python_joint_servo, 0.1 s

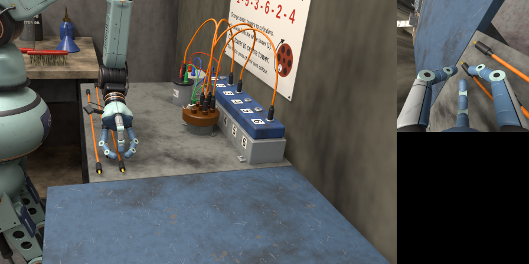R joints 12 47 135 -107 56 8, 304 -275 37, 1 -82 -57, 1 57 -82, 25, tips 0 -21 146, 18 10 146, -17 10 146. Torso joints 322. Base. Camera 192 -1217 552, 30 86 -42, 95 -29 8
arm.servo_j([0.213, 0.819, 2.363, -1.863, 0.981, 0.140])
arm.gripper.move(0.025)
arm.move_thumb(0.000, -0.021, 0.146)
arm.move_index(0.018, 0.010, 0.146)
arm.move_middle(-0.017, 0.010, 0.146)
torso.move(0.322)
base.move(0.000, 0.000, 0.000)

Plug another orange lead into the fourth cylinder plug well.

arm.servo_j([0.219, 0.821, 2.362, -1.872, 0.980, 0.136])
arm.move_index(0.017, 0.010, 0.147)
arm.move_middle(-0.018, 0.010, 0.147)
